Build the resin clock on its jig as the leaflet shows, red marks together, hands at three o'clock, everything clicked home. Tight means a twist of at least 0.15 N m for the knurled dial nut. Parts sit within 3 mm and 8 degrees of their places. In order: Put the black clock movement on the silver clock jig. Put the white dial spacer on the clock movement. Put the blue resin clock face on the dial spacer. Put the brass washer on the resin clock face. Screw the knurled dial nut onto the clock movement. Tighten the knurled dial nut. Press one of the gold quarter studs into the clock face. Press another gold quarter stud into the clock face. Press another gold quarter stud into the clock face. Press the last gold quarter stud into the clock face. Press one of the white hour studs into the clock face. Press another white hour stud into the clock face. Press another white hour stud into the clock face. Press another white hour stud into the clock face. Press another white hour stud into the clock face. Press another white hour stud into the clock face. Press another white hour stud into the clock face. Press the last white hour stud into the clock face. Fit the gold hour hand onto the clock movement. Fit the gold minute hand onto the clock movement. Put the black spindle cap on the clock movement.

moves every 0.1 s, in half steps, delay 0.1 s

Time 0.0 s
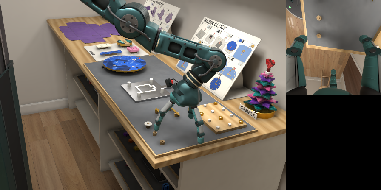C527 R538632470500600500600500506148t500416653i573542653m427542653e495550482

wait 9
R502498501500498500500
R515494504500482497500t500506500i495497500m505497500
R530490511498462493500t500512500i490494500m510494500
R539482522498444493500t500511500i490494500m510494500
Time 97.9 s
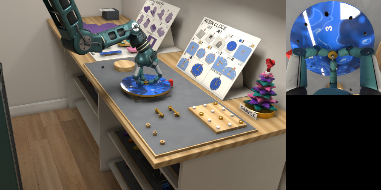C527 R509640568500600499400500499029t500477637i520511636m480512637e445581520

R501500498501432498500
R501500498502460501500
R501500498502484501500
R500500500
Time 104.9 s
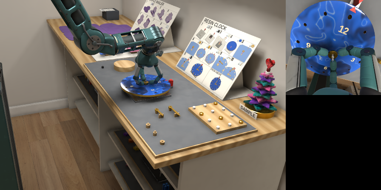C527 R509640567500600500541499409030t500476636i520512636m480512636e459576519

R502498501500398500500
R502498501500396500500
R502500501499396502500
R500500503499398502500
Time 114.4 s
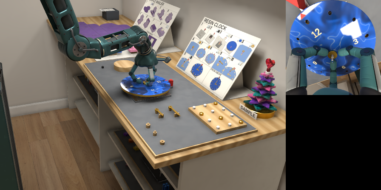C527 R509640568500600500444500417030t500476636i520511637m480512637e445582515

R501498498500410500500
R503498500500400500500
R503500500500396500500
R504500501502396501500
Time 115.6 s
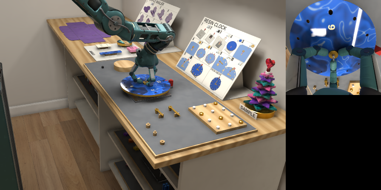C527 R510640568500600500600500499030t500476636i520512637m480512636e475562533

R499498502498396499500
R497500503500398500500
R497500503500396500500
R499500502498396499500
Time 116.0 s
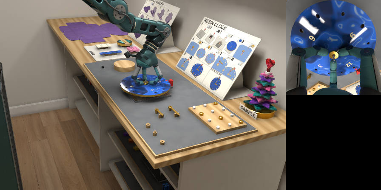C527 R509640568500600501566499575030t500476636i520512637m480512636e474557542

R497500500498396499500
R497502500498398499500
R497502500498398499500
R498500499500396500500
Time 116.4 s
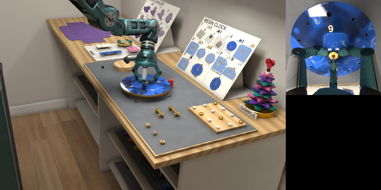C527 R509640568500600500505500600030t500476636i520512637m480512636e466564541

R498500499500396500500
R498500499501398498500
R497500500501396498500
R497502497501396498500
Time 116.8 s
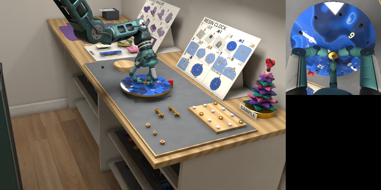C527 R509640568499600500434500575030t500476636i520512637m480512636e454574533

R497502497501398498500
R500500497501398498500
R500500497500400500500
R501500498500412500500
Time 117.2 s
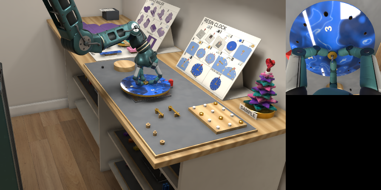C527 R509640568500600500400500509030t500476636i520512637m480512636e446580522

R501500498501430498500
R501500498501460498500
hold
R500500500500498500500
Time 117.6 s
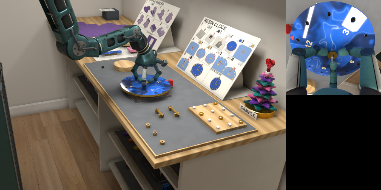C527 R509640568500600499409500459030t500476636i520512637m480512636e443582517

hold
hold
Rt500502500i498499500m502499500
Rt500505500i495497500m504498500
hold
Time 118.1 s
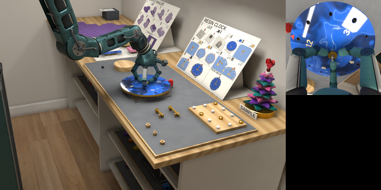C527 R509640568500600499409500458027t500478636i519511637m481511636e443582517

Rt500504500i495497499m504498500
Rt500498500i495497500m504498500
Rt500499500i499499500m501500500
Rt500504497i494496496m506497496
Rt500510494i488493490m511493491
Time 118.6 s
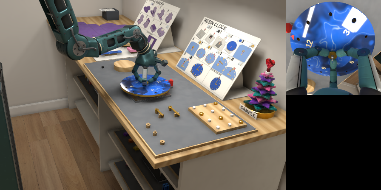C527 R509640568500600499409500458021t500479637i515509637m484509637e443582517

R500502500500502500500t500513491i484491486m515491487
R500502500500520500500t500513492i485491487
R500500500500544500500m515491488
R499502502500572500500m515491488
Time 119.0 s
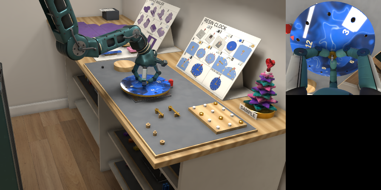C527 R509640568500600500407500464020t500480636i514508636m484509636e443582517

R499502502499592502500m515491488
R502502501499602502500
R502502501500604500500
R502502501500604500500
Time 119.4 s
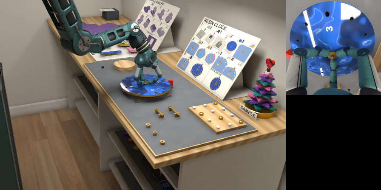C527 R509640568500600500406500534020t500480636i514508636m484509636e449578527

R503502500499604502500
R503502500499604502500
R504502498499604502500
R504502498502604501500
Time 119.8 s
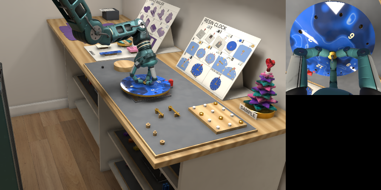C527 R509640568501600500456501590020t500480636i514508636m484509636e459570537

R503502497502604501500i485490488m515490488
R503502497500604503500
R503500497500604503500t500512493i485490488m515490488
R502500494502604501500i485490488m515490488
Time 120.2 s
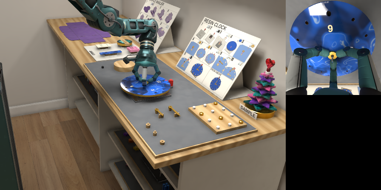C527 R509640569501600499521500598020t500480636i514508636m484509636e468561542

R502500494502604501500i485490488m515490488
R501500493502604501500i485490487m515490487
R499500494502604501500i485490487m515490487
R499502494502606501500i485490487m515489487
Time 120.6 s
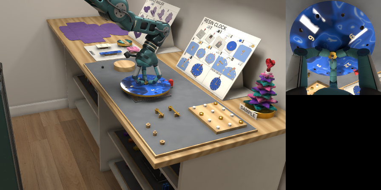C527 R510640569501600499587500548020t500480636i514508636m484509636e477556539

R499502494503606500500i485490487m515489487
R498502493503604500500i485490488m515489487
R498502493503604500500i485490488m515489487
R497502495503604500500i485490488m515489487
